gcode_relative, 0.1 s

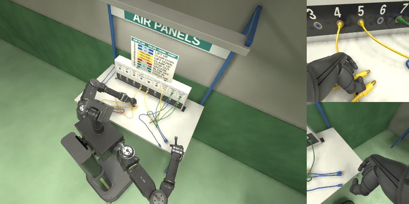R 391 -376 1048, 10 61 -78, 65 -64 -42, 14, tips 14 21 90, 14 58 91, 5 37 62, -9 34 56, -18 33 50. L 559 197 805, 6 -58 -81, -88 -42 23, 13, tips 14 -21 90, 14 -57 91, 5 -37 62, -9 -33 54, -18 -32 50. Base. Camera -119 -470 2212, 49 33 -81, 67 -74 10

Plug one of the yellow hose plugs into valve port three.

T1 G91 G1 X0.4 Y-0.1 Z-0.2 A0.0 B0.0 C0.0 S13.9
T2 G91 G1 X1.8 Y0.9 Z-1.1 A1.4 B-3.0 C-0.2 S13.2
